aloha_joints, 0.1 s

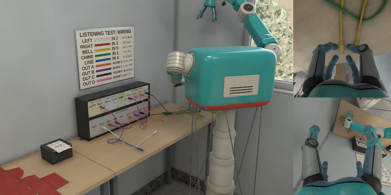R joints 136 28 -87 29 124 -115 -62, 481 -90 1447, 14 10 -98, -17 98 7, 126, tips 0 -73 123, 72 0 123, 0 72 123, -72 0 123. L joints 65 -3 -64 40 68 -81 -160, 458 -28 806, -17 -5 -98, 85 -51 -12, 32, tips 0 23 123, 23 0 123, 0 -23 123, -23 0 123. Torso joints 509. Base. Camera -1316 776 1485, 93 -23 -29, -24 -97 -1
[1.137, -0.046, -1.119, 0.691, 1.191, -1.422, -2.794, 0.26, 0.000, 0.023, 0.123, 0.023, 0.000, 0.123, 0.000, -0.023, 0.123, -0.023, 0.000, 0.123, 2.374, 0.482, -1.525, 0.502, 2.162, -2.000, -1.075, 1.00, 0.000, -0.073, 0.123, 0.072, 0.000, 0.123, 0.000, 0.072, 0.123, -0.072, 0.000, 0.123, 0.509, 0.000, 0.000, 0.000]

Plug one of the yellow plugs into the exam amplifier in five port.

[1.136, -0.106, -1.116, 0.538, 1.189, -1.366, -2.881, 0.26, 0.000, 0.023, 0.123, 0.023, 0.000, 0.123, 0.000, -0.023, 0.124, -0.023, 0.000, 0.123, 2.374, 0.482, -1.525, 0.503, 2.163, -1.999, -1.075, 1.00, 0.000, -0.073, 0.123, 0.072, 0.000, 0.123, 0.000, 0.072, 0.123, -0.072, 0.000, 0.123, 0.509, 0.000, 0.000, 0.000]
